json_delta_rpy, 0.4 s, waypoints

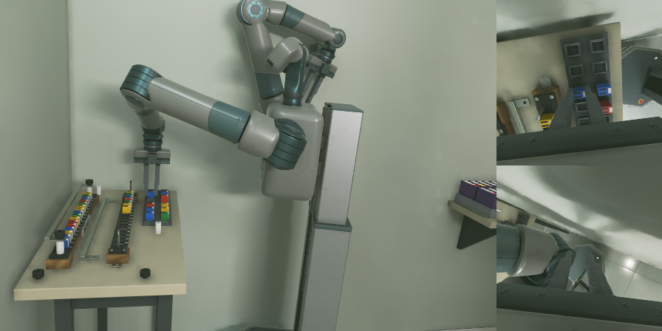R -7 -305 416, 33 -6 -94, -83 -49 -26, 30. L 540 -72 35, 0 0 -100, -96 -28 0, 24. Base. Camera 106 1353 545, 5 -97 -25, -99 -8 9

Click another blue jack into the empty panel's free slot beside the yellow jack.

{"right": {"position": {"x": -0.1, "y": 0.1, "z": 0.1}, "rotation": {"roll": -0.1, "pitch": 0.0, "yaw": 0.0}}, "left": {"position": {"x": 0.2, "y": 7.5, "z": 47.8}, "rotation": {"roll": -0.9, "pitch": 0.1, "yaw": 0.0}, "grip": 0.00}, "base": {"forward": -0.1, "left": -0.1, "turn_left": 0.0}}
